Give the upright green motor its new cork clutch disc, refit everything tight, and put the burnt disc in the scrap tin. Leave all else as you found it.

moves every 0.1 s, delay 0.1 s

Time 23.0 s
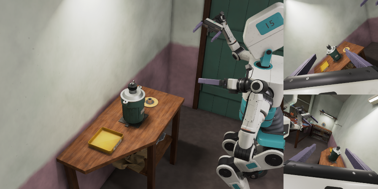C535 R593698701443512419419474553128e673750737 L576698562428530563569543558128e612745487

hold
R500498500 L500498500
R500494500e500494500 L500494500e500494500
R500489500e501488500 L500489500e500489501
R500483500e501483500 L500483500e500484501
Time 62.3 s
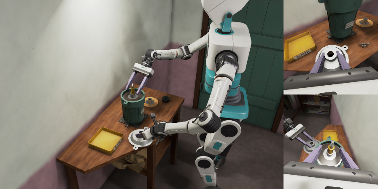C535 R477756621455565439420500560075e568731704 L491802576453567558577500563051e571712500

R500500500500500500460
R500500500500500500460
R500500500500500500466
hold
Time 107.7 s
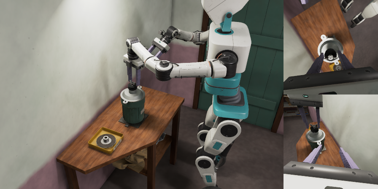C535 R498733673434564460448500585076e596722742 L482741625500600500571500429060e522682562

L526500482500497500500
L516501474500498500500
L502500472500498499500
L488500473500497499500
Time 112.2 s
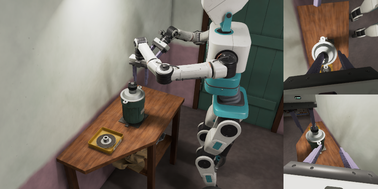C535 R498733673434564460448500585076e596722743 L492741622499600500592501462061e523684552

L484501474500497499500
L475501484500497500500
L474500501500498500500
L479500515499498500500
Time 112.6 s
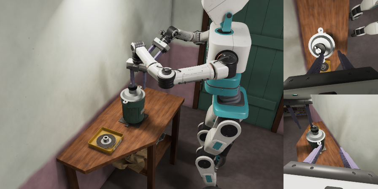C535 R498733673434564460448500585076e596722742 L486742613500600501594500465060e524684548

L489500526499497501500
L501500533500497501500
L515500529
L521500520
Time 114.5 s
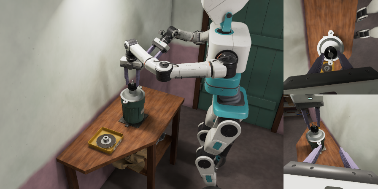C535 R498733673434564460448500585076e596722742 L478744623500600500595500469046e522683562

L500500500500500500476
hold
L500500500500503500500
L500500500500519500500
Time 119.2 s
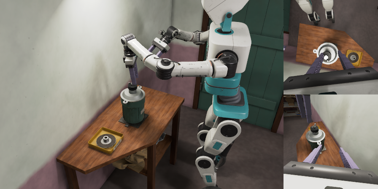C535 R498733673434564460448500585076e596721742 L486730610518598502491504400062e523676553

L521491467500489485500e506489474
L520491468500489485500e506490477
L519491468500488485500e508488476
L520492468500488485500e508490477
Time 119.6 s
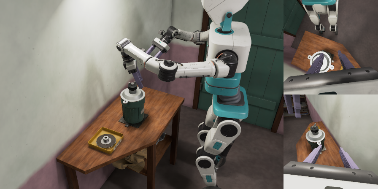C535 R498733673434564460448500585076e596721742 L495726596538592508510504401062e525671542

L519491470500489486500e509492478
L517492472500490488500e507497480
L513493478500493490500e508497484
L509496485500495493500e504498491
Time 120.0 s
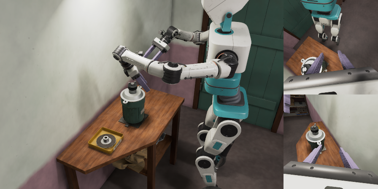C535 R498733673434564460448500585076e596721743 L501723585551585514524502403062e529669534

L504497493500497496500e502499496
hold
hold
L500501500
hold
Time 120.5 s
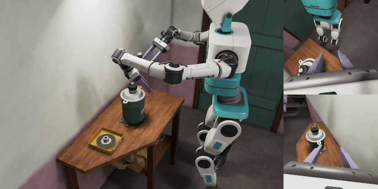C535 R498733673434564460448500585076e596722743 L503722582555582517528501404062e530669532

L500500500
hold
hold
hold
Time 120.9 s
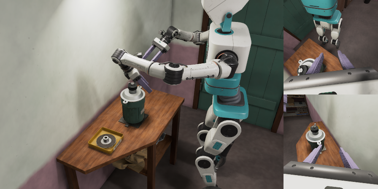C535 R498733673434564460448500585076e596722742 L503722582555582516528500404062e530669532

hold
hold
hold
hold
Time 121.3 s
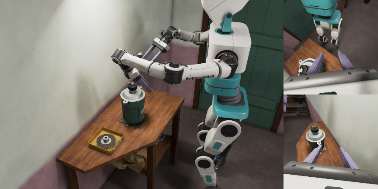C535 R498733673434564460448500585076e596722742 L503722582555582516528500404062e530669532

done
